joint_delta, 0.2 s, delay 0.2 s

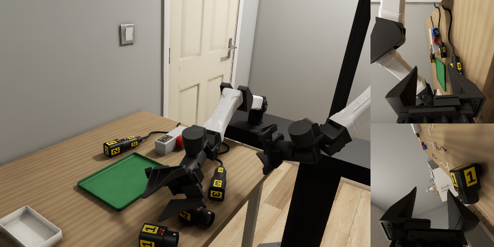R joints 7 72 46 -17 83 -66, 812 -230 911, 95 24 -19, -27 37 -89, 75. L joints 35 45 85 -10 34 65, 411 -143 953, -7 -96 -28, 1 28 -96, 75. Camera 1228 149 1385, -74 -53 -41, -59 80 4

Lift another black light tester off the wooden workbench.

R500551443498501512499 L500500500500500500499
